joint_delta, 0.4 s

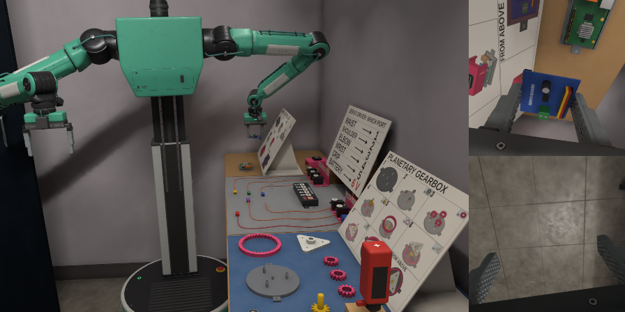R joints 30 62 -37 122 -112 99 -135, 455 -350 289, 0 0 -100, 0 100 0, 110. L joints -40 89 -88 131 -26 -48 -78, -186 425 160, -32 4 -95, -12 -99 0, 55. Torso joints 849. Base. Camera 1675 65 563, -96 13 -26, 14 99 -3

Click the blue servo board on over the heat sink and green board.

R500500500499500500500500 L567372542429650475371490
